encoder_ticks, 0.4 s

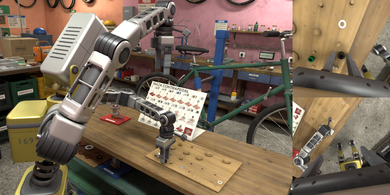R joints 150 -12 -132 39 -16 111 -138, 403 26 497, 0 0 -100, 0 -100 0, 110. L joints 75 32 -88 89 -102 84 10, 474 130 33, 0 0 -100, -74 -67 0, 33. Torso joints 407. Base. Camera 153 -822 661, 21 93 -31, 98 -21 3
3755,1910,550,2493,1870,3313,478,110,2906,2410,1047,3063,885,3005,2158,33,407,0,0,2048

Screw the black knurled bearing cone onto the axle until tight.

3755,1910,550,2493,1870,3313,478,110,2899,2409,1044,3059,879,2998,2157,33,407,0,0,2048
